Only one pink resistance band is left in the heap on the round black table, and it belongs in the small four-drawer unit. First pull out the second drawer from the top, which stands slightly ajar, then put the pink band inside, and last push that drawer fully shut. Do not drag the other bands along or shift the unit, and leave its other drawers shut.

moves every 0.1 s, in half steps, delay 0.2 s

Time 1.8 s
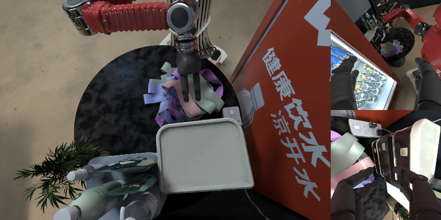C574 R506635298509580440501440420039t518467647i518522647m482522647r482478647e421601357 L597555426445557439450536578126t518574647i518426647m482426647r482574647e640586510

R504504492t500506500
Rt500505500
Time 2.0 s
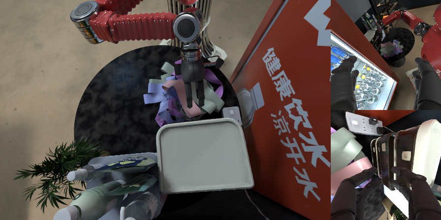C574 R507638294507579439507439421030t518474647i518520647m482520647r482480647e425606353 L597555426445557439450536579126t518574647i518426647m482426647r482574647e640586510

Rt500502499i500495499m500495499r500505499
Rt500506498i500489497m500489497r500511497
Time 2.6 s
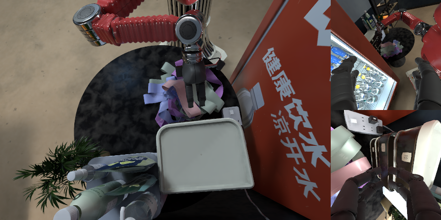C574 R508639293506579439508438422015t518482646i518514645m482514645r482487645e426608352 L597555426445557439450536579126t518574647i518426647m482426647r482574647e640586510

hold
R499500498
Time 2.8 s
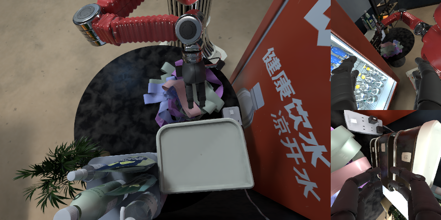C574 R507638293506579439508438422020t518481646i518518646m482518646r482482646e426607352 L597555426445557439450536579126t518574647i518426647m482426647r482574647e641586510

R498512484497500500500
R495524466493500500500
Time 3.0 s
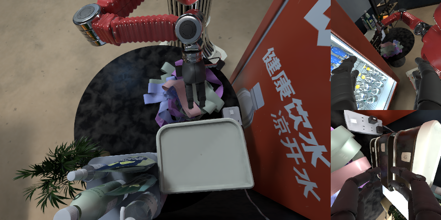C574 R507638293506579439508438422021t518481646i518518646m482518646r482482646e426607352 L597555426445557439450536579126t518574647i518426647m482426647r482574647e641586510

R495534456490500500500
R496536458492500499500
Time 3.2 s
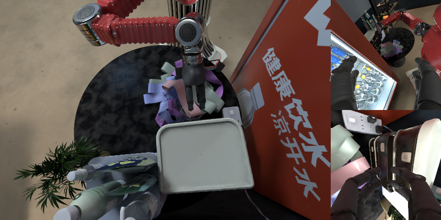C574 R507640291506578438508437422021t518481646i518519646m482519646r482481646e426607352 L597555426445557439450536579126t518574647i518426647m482426647r482574647e640586510

R498534474494500499500
R498530487
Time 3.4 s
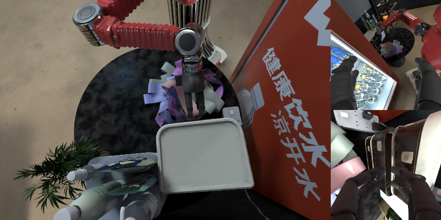C574 R507644286506576435508435425021t518481646i518519646m482519646r482481646e426607352 L597555426445557439450536579126t518574647i518426647m482426647r482574647e640586510

R498530497497500500500
R498528501
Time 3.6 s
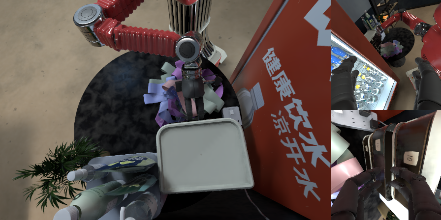C574 R507648284506575434508434426021t518481646i518519646m482519646r482481646e426608351 L597555426445557439450536579126t518574647i518426647m482426647r482574647e640586510

R500528503
R499528506
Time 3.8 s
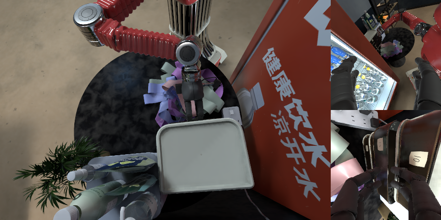C574 R507652283506574433508433426021t518481646i518519646m482519646r482481646e426608352 L597555426445557439450536579126t518574647i518426647m482426647r482574647e640586510

R496528518506500501500
R495516531507500500500
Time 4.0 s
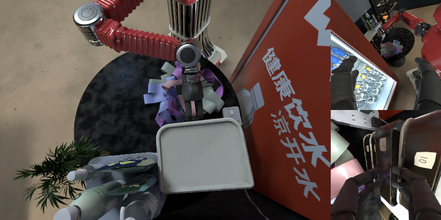C574 R507654283506574433508432427024t518481646i518521647m482521647r482481646e426607352 L597555426445557439450536579126t518574647i518426647m482426647r482574647e640586510

R493502555513500501500
R492494570517500503500
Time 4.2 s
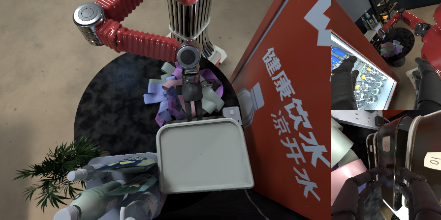C574 R506658285506575435508434425023t518481646i518520647m482520647r482481646e426607352 L597555426445557439450536579126t518574647i518426647m482426647r482574647e640586510

R491492576518500501500
R492492573518500501500e486484515
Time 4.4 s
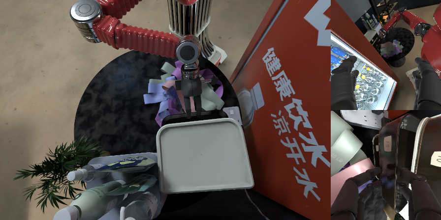C574 R506658292506579438508438422023t518481646i518520647m482520647r482481646e425605353 L597555426445557439450536579126t518574647i518426647m482426647r482574647e640586510

R491494566517500503500
R494494549513500501500
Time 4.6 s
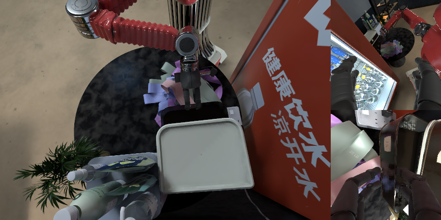C574 R505657300506582443508443418022t518481646i518520647m482520647r482481646e423602355 L597555426445557439450536579126t518574647i518426647m482426647r482574647e640586510

R497496530508500501500
R498496511
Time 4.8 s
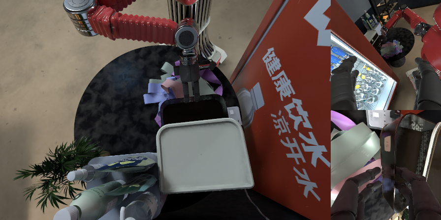C574 R504657307505585448509448415022t518481646i518520647m482520647r482481646e422601356 L597555426445557439450536579126t518574647i518426647m482426647r482574647e640587510

hold
hold
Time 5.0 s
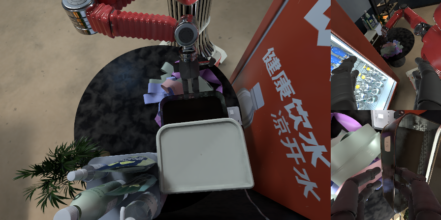C574 R504657309505587450509450414022t518481646i518520647m482520647r482481646e421600357 L597555426445557439450536579126t518574647i518426647m482426647r482574647e640586510

hold
hold
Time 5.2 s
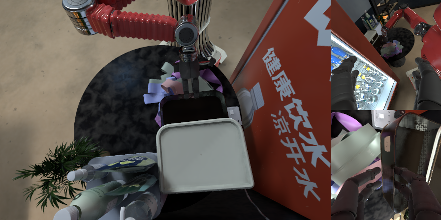C574 R504657309505587450509450414022t518481646i518519647m482519646r482481646e422600357 L597555426445557439450536579126t518574647i518426647m482426647r482574647e640586510

R500474500
R498452501499502498500t500497500i500502500m500502500r500497500
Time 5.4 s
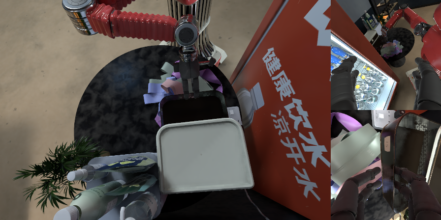C574 R504657309505587450509450414022t518481646i518519646m482519646r482481646e422600357 L597555426445557439450536579126t518574647i518426647m482426647r482574647e640586510

R494448505502508496500t500494500i500505500m500506500r500494500
R488456511504516492500t500491500i500509500m500509500r500491500
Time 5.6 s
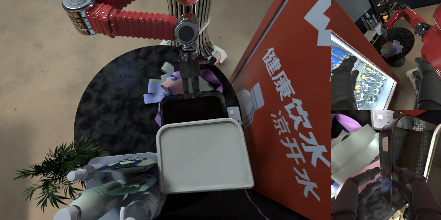C574 R504654309505587450509450414022t518481646i518519646m482519646r482481646e422600357 L597555426445557439450536579126t518574647i518426647m482426647r482574647e640587510

R485472516506524488500t500490500i500511500m500511500r500489500
R481486524507530485500t500489500i500512500m500511500r500488500
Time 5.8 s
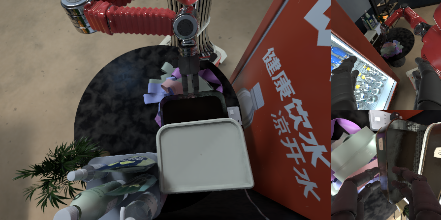C574 R503649310505587451505451413029t518477646i518522647m482522647r482478646e421599357 L597555426445557439450536579126t518574647i518426647m482426647r482574647e640586510

R479492528508534484500t500491500i500510500m500509500r500490500
R479494528509534486500i500506500r500494500
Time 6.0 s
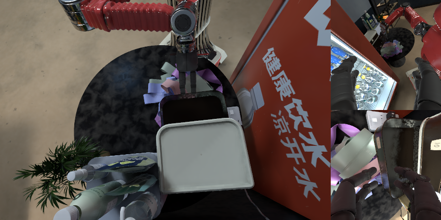C574 R502647312504588452494453412042t518471646i518529647m482529647r482471646e420598359 L597555426445557439450536579126t518574647i518426647m482426647r482574647e640586510

R480496527509534486500
R482498526508532484500
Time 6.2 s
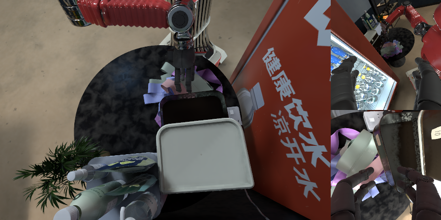C574 R500646315503589455480456413054t518465646i518535647m482534647r482465646e418595361 L597555426445557439450536579126t518574647i518426647m482426647r482574647e640586510

R479502525508532484500
R479508525510534483500
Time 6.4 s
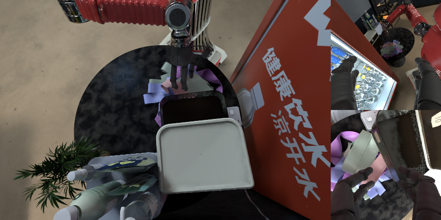C574 R498646318503590457467460414056t518464646i518536647m482536647r482464646e417594363 L597555426445557439450536579126t518574647i518426647m482426647r482574647e640586510

R482518523508534484500
R483524520508534484500
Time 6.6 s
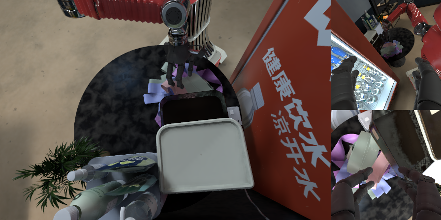C574 R495647320503591459454465418057t518464646i518536647m482536647r482464646e415592366 L597555426445557439450536579126t518574647i518426647m482426647r482574647e640587510

R483526520508532484500
R481526521508532484500
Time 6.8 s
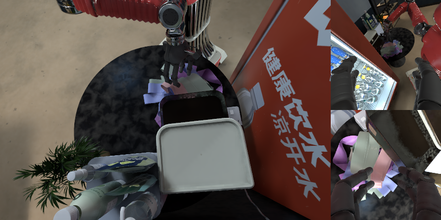C574 R494649323504592461443470424057t518464646i518536647m482536647r482464646e413590369 L597555426445557439450536579126t518574647i518426647m482426647r482574647e640586510

R482526523509532486500
R484524519509530486500
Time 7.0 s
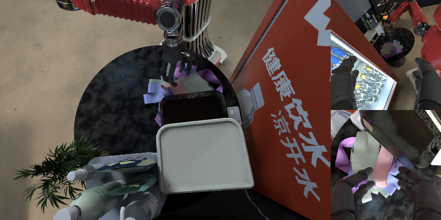C574 R492652325505593464432476430057t518464646i518536647m482536647r482464646e412589371 L597555426445557439450536579126t518574647i518426647m482426647r482574647e640587510

R486520515506524488500
R491512512504516492500
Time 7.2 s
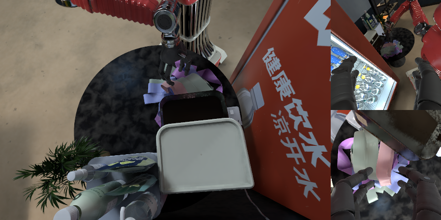C574 R490655327506594466423483438057t518464646i518536647m482536647r482464646e411588374 L597555426445557439450536579126t518574647i518426647m482426647r482574647e640586510

R495504506502508496500
hold
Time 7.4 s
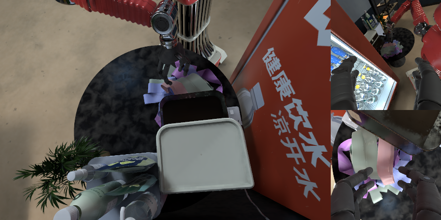C574 R489658329507594468418487445057t518464646i518536647m482536647r482464646e410587376 L597555426445557439450536579126t518574647i518426647m482426647r482574647e640586510

hold
hold
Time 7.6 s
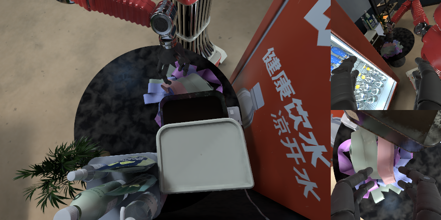C574 R489658329507595468416488446057t518464646i518536647m482536647r482464646e409587377 L597555426445557439450536579126t518574647i518426647m482426647r482574647e640586510

R501516494500504500500
R500534490502508499500
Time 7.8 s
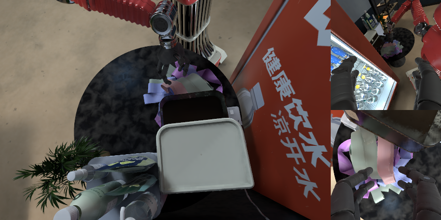C574 R489658329507595468416488446057t518464646i518536647m482536647r482464646e409587377 L597555426445557439450536579126t518574647i518426647m482426647r482574647e640586510

R501544487500508497500
R501544484499508498500
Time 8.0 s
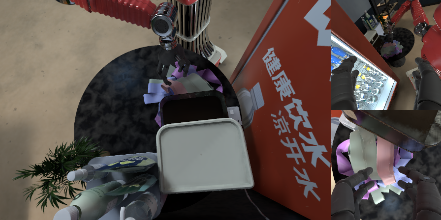C574 R489661328507595468415488448057t518464646i518536647m482536647r482464646e409587376 L597555426445557439450536579126t518574647i518426647m482426647r482574647e640586510

R501538487
R500532490500502500500e505518484
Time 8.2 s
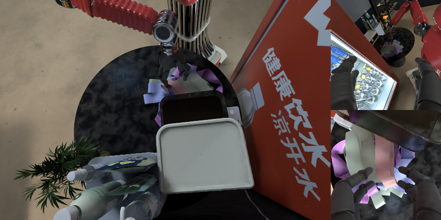C574 R489666327507595468414489450057t518464646i518536647m482536647r482464646e410588374 L597555426445557439450536579126t518574647i518426647m482426647r482574647e640586510

R501530492
R501524492
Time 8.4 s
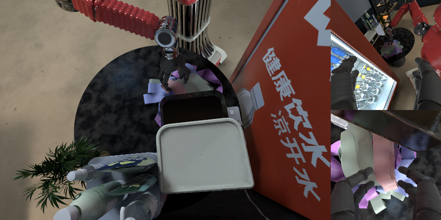C574 R489670325506595468413489452057t518464646i518536647m482536647r482464646e412590372 L597555426445557439450536579126t518574647i518426647m482426647r482574647e640586510

R501514494
hold
